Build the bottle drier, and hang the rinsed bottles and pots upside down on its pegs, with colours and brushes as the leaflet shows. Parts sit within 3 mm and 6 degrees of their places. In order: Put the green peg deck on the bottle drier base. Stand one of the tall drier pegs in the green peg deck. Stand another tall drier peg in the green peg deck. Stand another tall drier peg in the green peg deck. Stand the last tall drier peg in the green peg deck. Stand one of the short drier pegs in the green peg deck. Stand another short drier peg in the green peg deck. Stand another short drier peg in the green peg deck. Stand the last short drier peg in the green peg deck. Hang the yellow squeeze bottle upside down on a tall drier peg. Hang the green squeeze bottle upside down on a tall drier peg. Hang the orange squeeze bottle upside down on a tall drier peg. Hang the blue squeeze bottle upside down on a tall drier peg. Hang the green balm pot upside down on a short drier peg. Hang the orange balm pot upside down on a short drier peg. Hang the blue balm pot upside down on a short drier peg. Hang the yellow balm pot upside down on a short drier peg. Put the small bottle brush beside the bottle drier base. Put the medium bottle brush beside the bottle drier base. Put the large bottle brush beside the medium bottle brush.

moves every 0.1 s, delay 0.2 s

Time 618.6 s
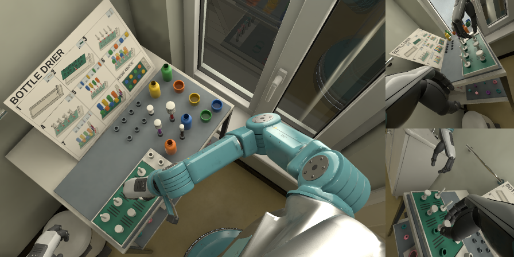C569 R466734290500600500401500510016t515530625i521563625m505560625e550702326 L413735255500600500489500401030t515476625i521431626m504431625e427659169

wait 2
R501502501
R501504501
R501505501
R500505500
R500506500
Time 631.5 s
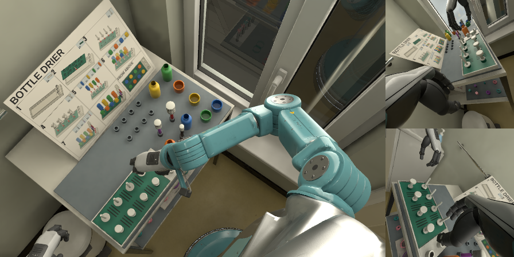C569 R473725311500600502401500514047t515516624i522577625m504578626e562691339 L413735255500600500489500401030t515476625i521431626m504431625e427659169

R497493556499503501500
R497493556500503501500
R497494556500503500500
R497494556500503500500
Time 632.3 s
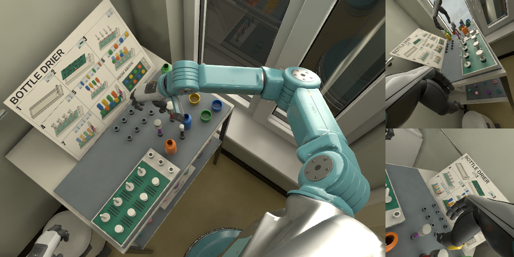C569 R471719358501600501403500522047t515516625i522578625m504578626e565679348 L413735255500600500489500401030t515476625i521431626m504431625e427659169

R497508543500503501500
R498521530500503500500
R499528515
R500527505
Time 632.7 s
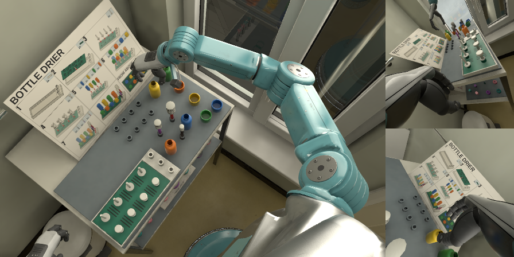C569 R470721379500600500404500526047t515516625i522578625m504578626e559678348 L413735255500600500489500401030t515476625i521431626m504431625e427659169

R501518500
hold
hold
hold
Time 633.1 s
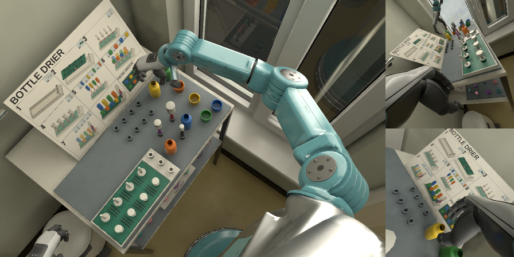C569 R470729381500600500404500527047t515516625i522578625m504578626e558680347 L413735255500600500489500401030t515476625i521431626m504431625e427659169

hold
R500506500
R500514500
R500521500
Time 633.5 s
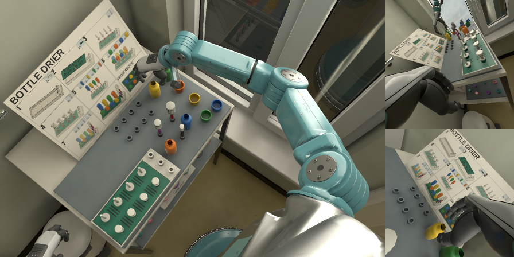C569 R470730381500600500404500527047t515516625i522578625m504578626e559680347 L413735255500600500489500401030t515476625i521431626m504431625e427659169

R500523500
R500521500
R500516500
R500509500
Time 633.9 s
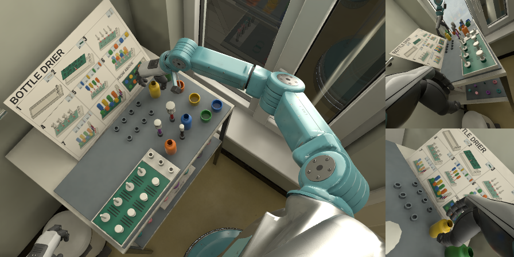C569 R470739381500600500404500527047t515516625i522578625m504578626e557684345 L413735255500600500489500401030t515476625i521431626m504431625e427659169

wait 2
R500500500
hold
Rt500506500i499495500m500495500 Lt500505500i500495500m500494500
Lt500510500i500489500m500489500
Rt500506500i500495500m500495500 Lt500510500
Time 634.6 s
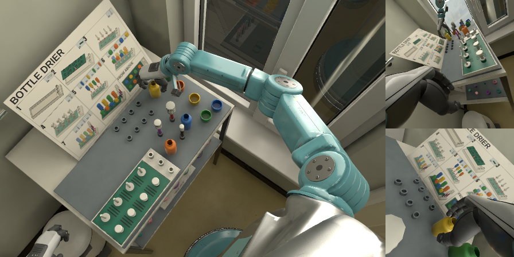C569 R470741381500600500404500527047t515516625i522578625m504578626e557684344 L413735255500600500489500401030t515476625i521431626m504431625e427659169

Rt500505500i500495500m500495500
Rt500504500i500496500m500495500
Rt500504500i500496500m500495500
Rt500500499i500495500m500499500
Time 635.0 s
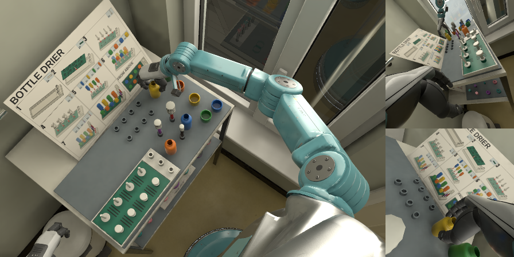C569 R470741381500600500404500527035t515522625i521572625m504572626e557684344 L413735255500600500489500401050t515486625i521420626m504421625e427659169

Rt500504499i500499500m500499499
Rt500508498i500497499m500498499
Rt500506499i500499499
R500495500499501500500 L501497502502500498500
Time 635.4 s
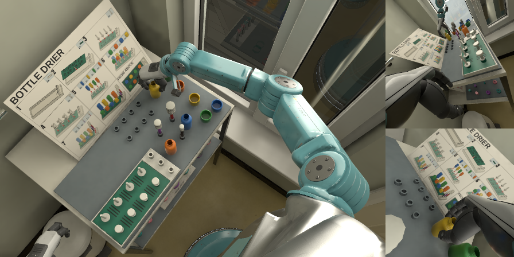C569 R470741381500600500404500527031t515523624i521569626m504569625e557684344 L413735255500600500489500401052t515486625i521420626m504420625e427659169

R500486500498501501500 L502493506506499495500
R499478498495500504500 L503489510510498491500
R498474493490500507500 L504486512512497488500
R496476487486501509500 L504485514514497487500
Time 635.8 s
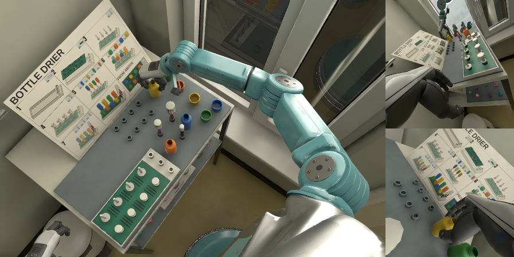C569 R470738381499600498404499528030t515524624i521569625m504569625e558683345 L414733257505600506490506401052t515486625i521420626m504420625e428661167

R492481479485501510500 L505485514514498487500
R490485473484500510500e507503499 L506486514514498487500
R489485472484500510500 L505486515514497487500
R490486472484501510500t501505499i500497499 L505486515514497486500
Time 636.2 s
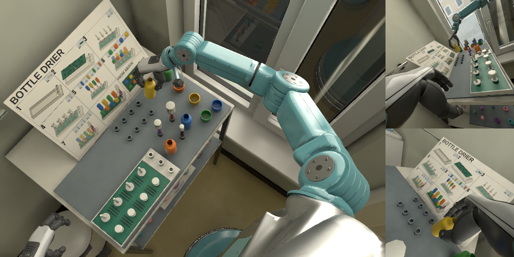C569 R467728373486597479405492530030t515524624i521569625m504569625e561683345 L417726264523594525497526404052t515486625i521420626m504420625e430669166

R490486472484501511500 L505486515515497486500
R490486472484501511500i500497500 L506486515515498487500
R490486472484501510500 L506486515514498487500
R489486472484501510500 L506486515514498487500e515527510
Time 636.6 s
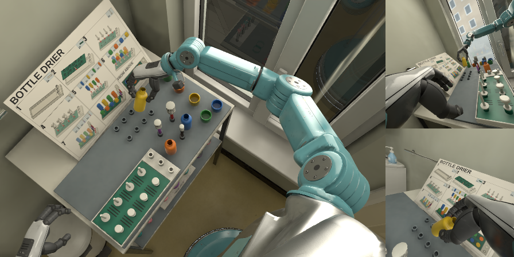C569 R462722361472586458407485533030t516524624i521569625m504569625e563687343 L420720271539580545508545411052t515486625i521420626m504420625e434677168

R489487472484500511500 L506487515514497487500e519532512
R489487472484500511500 L506488514514497486500e520531514
R490487472484501510500 L506487515514497486500e521528517
R489487471484501510500 L507487516514497487500e522527520
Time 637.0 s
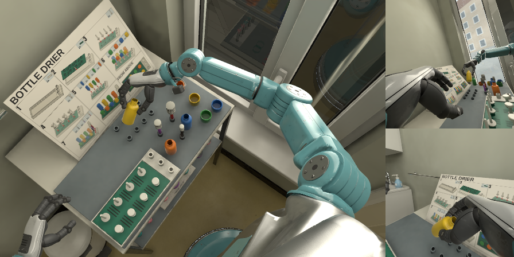C569 R457715348459569441410480538030t516524624i521569625m504569625e564692339 L423713278551561561521560422052t515486625i521420626m504420625e441689173

R489487471484501511500 L507487516514497487500e521524521
R489487471485501511500 L507488515514498487500e521521523
R489487471485501510500 L506487516514498486500e522518524
R489487471484500510500 L507487516514497486500e524517526
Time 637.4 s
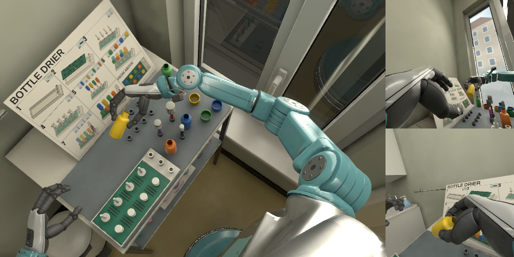C569 R452709336449547428414476545030t516524624i521569625m504569625e563699332 L426706285558537573536568437052t515486625i521420626m504420625e449699182

R489488470484500511500t499504499 L508487516514497487500
R489488470484501511500 L508489516512497489500
R489488471485501510500 L509492517509498491500
R490489475487501508500 L508495513506499494500
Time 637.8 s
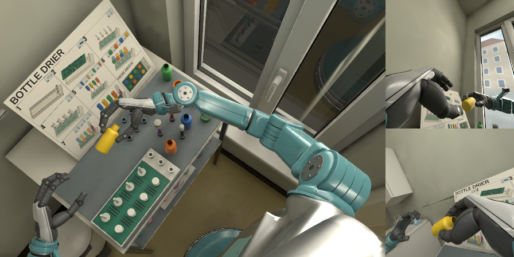C569 R448703324444525421417474550030t516524624i521569625m504569625e560705324 L428701291560513579550571451052t515486625i521420626m504420625e457704190

R493492482490501506500 L505498507
R496496489494500504500
R498498495
hold
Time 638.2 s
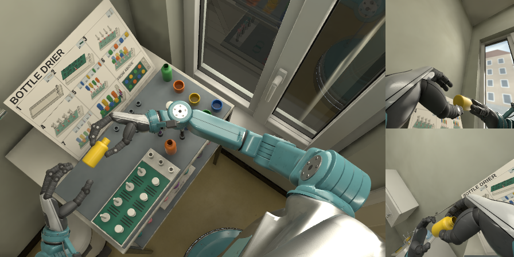C569 R444698314441503419421475556030t515524624i521569625m504569625e557711314 L431698296559500581557570458052t515486625i521420626m504420625e461706196

R500500500t501505500
hold
hold
hold
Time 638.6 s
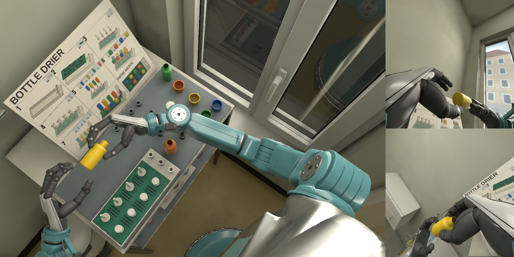C569 R443697313441500419422474557030t515524624i521569625m504569625e556712312 L431698296559500581557570458052t515486625i521420626m504420625e461705196

L503500505501500500500t500495500i500503500m500503500
L507499511502499499500t500493500i500505500m500505500
L510499515i500505500
L511500515t500495500i500506500m500505500
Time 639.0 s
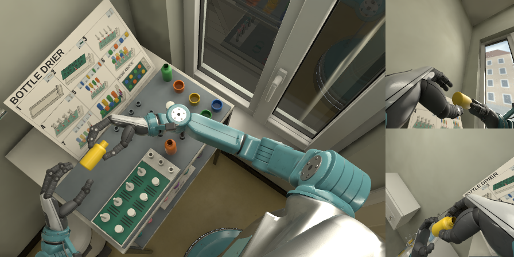C569 R443697313441501419422474556030t515524625i521569625m504569625e556712312 L432698296559500581557571458050t515486625i521420626m504421625e461705196

L509500512t500496500i500506500m500505500
L507500509t500496500i500506500m500505500
Lt500496500i500506500m500505500
Lt500495500i500506500m500505500
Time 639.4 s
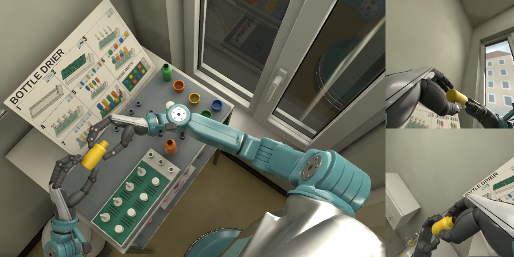C569 R443697313441501419422474556030t515524625i521569625m504569625e556712312 L436697302558498581558571460036t515479625i521428626m504427625e464706201

L500500500t500499500i500502500m501500500
Lt500495499i500503499m501501500
Lt500492498i500504498m500501499
hold
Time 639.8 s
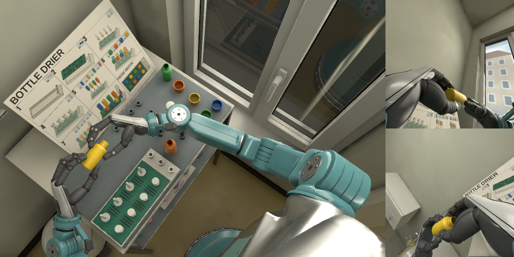C569 R443697313441501419422474556030t515524625i521569625m504569625e556712312 L436697303558498581558571460031t515477625i521432626m504431626e464706202

Lt501492498i500506499m500504499
hold
hold
R500500500499500500500t501502500i500499500m500499500
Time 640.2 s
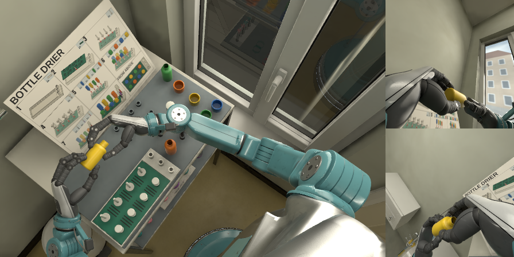C569 R443697313441501419422474556030t515524625i521569625m504569625e556712312 L437697303558498581558571460029t515476624i521432626m504431625e464706202

R500500500499500499500t500501500i500501500m500500501
Rt500499500m500501500
Rt500499500i500502500m500502500
Rt500498500i500502500m500503499
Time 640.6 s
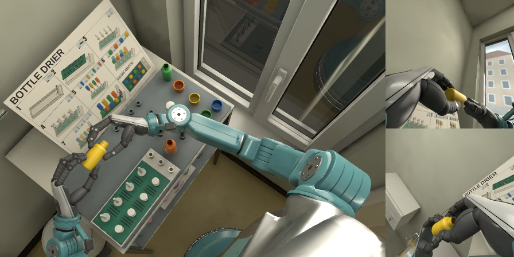C569 R443697313441500419421475557032t515523625i521570626m504570626e556712312 L437697303558498581558571460029t516476624i521432626m504431625e464706202

R500500501t500497500i500503500m500503500 L499500499
R504500506500500501500t500493500i500507500m500507500 L495500494
R509499512501500501500 L491500488
R511491515505500498500t500496500 L493501485496500503500
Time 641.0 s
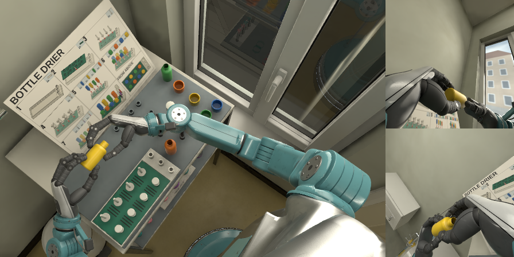C569 R444697314441500419421475557039t515519625i521574626m504574626e556712313 L436697303558498581558571460029t516476624i521433626m504431625e464706201

R510484516509500494500 L497501486491500506500
R511490523513499492500 L502501490487499508500e487499468
R514502532515499490500 L506502493485499510500
R515510537516499489500e513476532 L508503494483499511500
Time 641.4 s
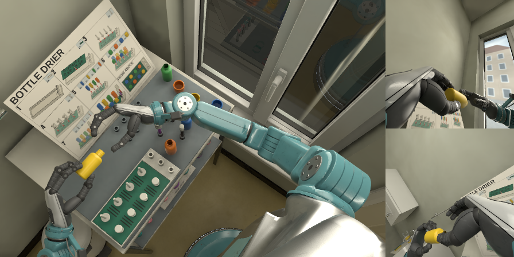C569 R447694320442510419420474554047t515516625i521578626m504578626e560709319 L434698297558508581554570454029t516476624i521433626m504431625e462706195

R515512538516499489500e511476529 L508502495483499511500
R515511538516499489500 L508501495483499511500
R515512537517499489500 L508502495483499510500
R515512537517499489500 L508502495484499510500
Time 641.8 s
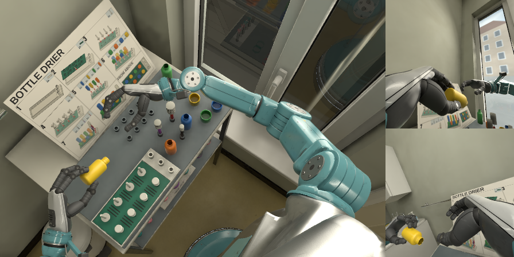C569 R454699335447537424415475547047t515516625i521578626m504578626e565699332 L437700295553536577545565438029t516476624i521433626m504431625e454703182

R515511537516499490500 L508502496484500511500
R513510533515500491500 L508502496485500510500
R511510529513500491500 L506502496486499508500e469446498
R511510528512500491500 L507503496487500507500e478456502
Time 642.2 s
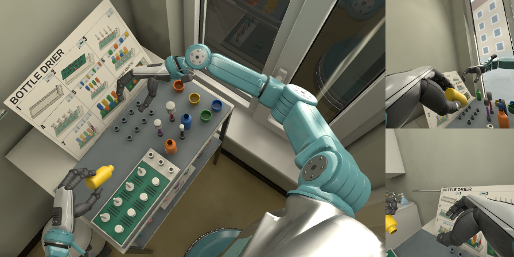C569 R461704351455561435411478540047t515516625i521578626m504578626e567690340 L440702293544561566536555425029t516476624i521433626m504431625e440688173

R512509529513499491500 L508502496487500508500e490478503
R512510530514499491500 L508503497486499509500e498497504
R512511532515499491500 L507503497485498510500
R514512534516499490500 L508504497483499510500
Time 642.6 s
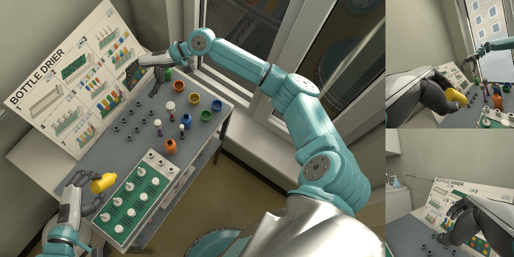C569 R466709364465578448408482536047t515516625i521578626m504578626e566684344 L443704291536577553531544415029t516476624i521433626m504431625e431672173

R515513535516499489500 L508504497483499510500
R514513536517500489500 L507504498483499511500
R514513536517500489500 L506506499483499511500
R514513536517499489500 L505507500483499511500
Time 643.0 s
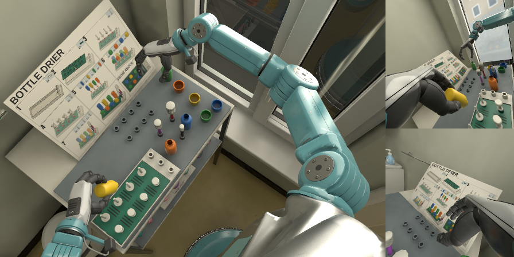C569 R472715379478592466406489531047t515516625i521578626m504578626e564679347 L446706289522592533527527408029t516476624i521433626m504431625e430671177

R513516533516499489500 L504509501483499511500
R510519528516499489500 L502510502484500511500
R506522517513500492500 L502513502487500508500
R502523506509500495500 L501515501492500505500
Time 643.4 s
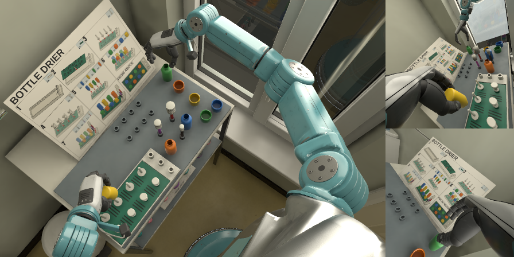C569 R479722394493599489404497528047t515516625i521578626m504578626e560676349 L447710288507599510526508404029t516476624i521433626m504431625e429666188

R500517500 L500510501496500503500
R499507499502500499500 L500504500
L500500500500500500500
hold
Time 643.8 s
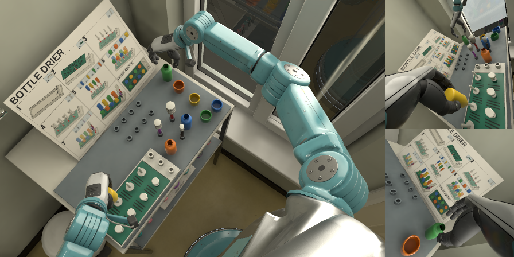C569 R480729398500600500404500528047t515516625i521578626m504578626e559677348 L447714288500600499526500403029t516476624i521433626m504431625e430665195

hold
hold
R501506500 L501507500500500501500
R501514500 L502514500
R500521500 L502522500500500501500e503509500
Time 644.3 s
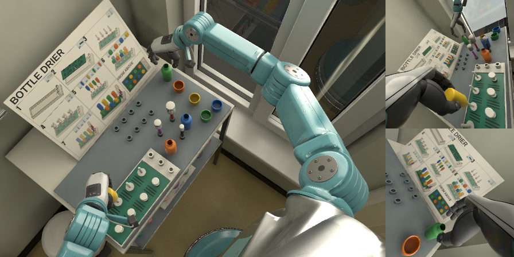C569 R480730397500600500404500528047t515516625i521578626m504578626e559677348 L447714288500600500526500403029t516476624i521433626m504431625e430666195

R500523500 L501525500e504510500
R500521500 L500525500e504511500
R500516500 L500522500
R500509500 L500516500
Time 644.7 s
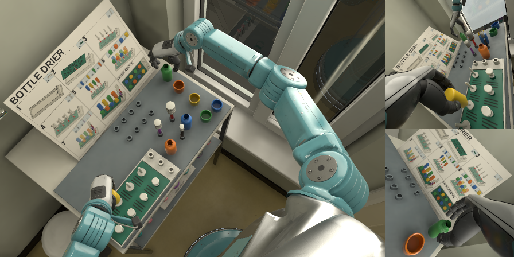C569 R480737397500600500404500528047t515516625i521578626m504578626e557680347 L447722288498600500526500403029t516476624i521433626m504431625e431669195

L500509500
L500504500
hold
hold
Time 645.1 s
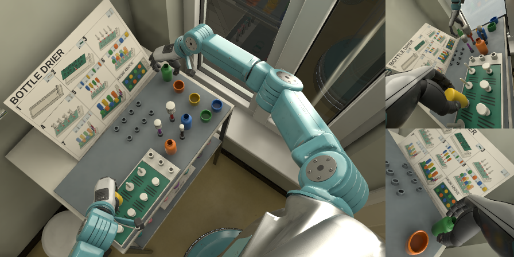C569 R480741397500600500404500528047t515516625i521578626m504578626e556681346 L447729288498600500526500403029t516476624i521433626m504431625e433673195

hold
Rt500505500i500497500m500497500 Lt500494499i500504499
Rt500507500i500495500m500494500 Lt500498500i500501500m500501500
Rt500507500i500495500 Lt500501500i500499500m500499500
Rt500506500i500494500m500494500 Lt500501500i500498500m500498500
Rt500506500i500494500m500494500 Lt500502500i500498500m500498500
